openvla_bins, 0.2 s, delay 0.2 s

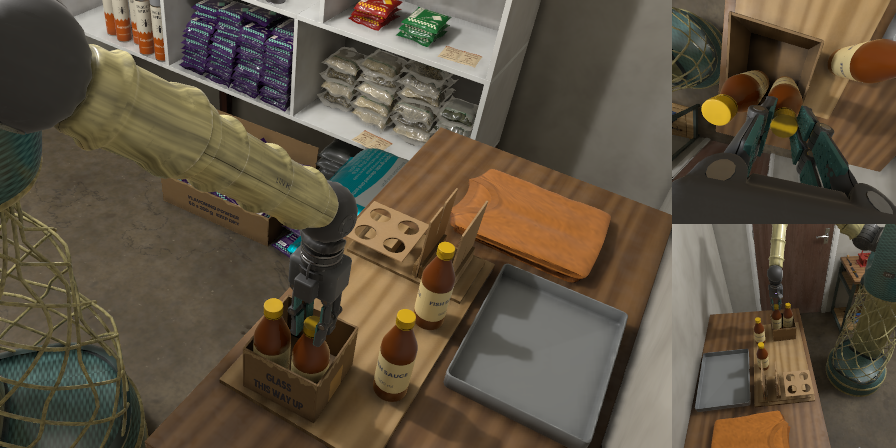R -36 161 1080, -10 77 63, 86 39 -34, 29. Camera 1051, 9 -75 -66

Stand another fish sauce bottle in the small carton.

128 129 128 128 128 128 0
